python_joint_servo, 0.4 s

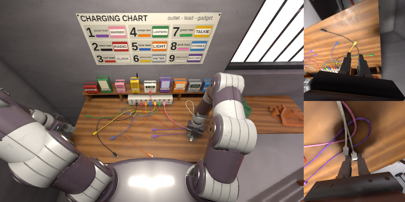R joints 14 38 35 99 -3 25 -167, 326 -257 837, -27 4 -96, -40 -91 7, 22. L joints 56 19 9 119 30 38 -109, 302 419 1028, 24 -20 -95, 48 87 -6, 23. Torso joints 751. Base. Head 0 52. Camera 17 1 1620, 61 0 -79, 0 -100 0
right.servo_j([0.237, 0.659, 0.604, 1.725, -0.046, 0.429, -2.908])
right.gripper.move(0.022)
left.servo_j([0.972, 0.325, 0.159, 2.084, 0.521, 0.670, -1.895])
left.gripper.move(0.023)
torso.move(0.751)
base.move(0.000, 0.000, 0.000)
head.move(-0.002, 0.908)

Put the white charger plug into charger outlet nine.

right.servo_j([0.245, 0.677, 0.587, 1.695, -0.049, 0.456, -2.913])
